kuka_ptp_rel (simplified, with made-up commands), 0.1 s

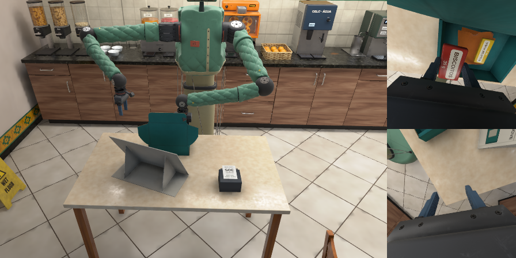R joints 96 85 -118 123 77 -71 -38, 545 -507 262, 0 0 -100, 98 -20 0, 65. L joints 68 18 -99 106 65 -81 87, 585 -121 148, 0 0 -100, -8 -100 0, 51. Torso joints 903. Base. Camera 2132 -44 1136, -84 0 -54, -1 100 1

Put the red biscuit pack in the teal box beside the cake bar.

R: PTP_REL {A1 0.01, A2 -0.03, A3 0.01, A4 0.05, A5 -0.02, A6 -0.04, A7 0.08}
L: PTP_REL {A1 -1.08, A2 -1.41, A3 -0.11, A4 -2.05, A5 -0.77, A6 0.45, A7 0.66}
L: GRIP(47.3)
